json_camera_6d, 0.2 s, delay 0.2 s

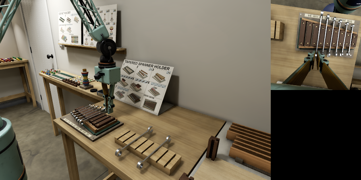R -147 107 945, -1 95 31, -75 -21 63, 6. Base. Camera 481, -1 -94 -34
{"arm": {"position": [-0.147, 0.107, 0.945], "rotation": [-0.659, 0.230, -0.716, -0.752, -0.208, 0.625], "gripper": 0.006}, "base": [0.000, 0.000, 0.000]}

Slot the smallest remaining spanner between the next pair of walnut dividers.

{"arm": {"position": [-0.147, 0.109, 0.946], "rotation": [-0.659, 0.248, -0.710, -0.752, -0.212, 0.624], "gripper": 0.000}, "base": [0.000, 0.000, 0.000]}
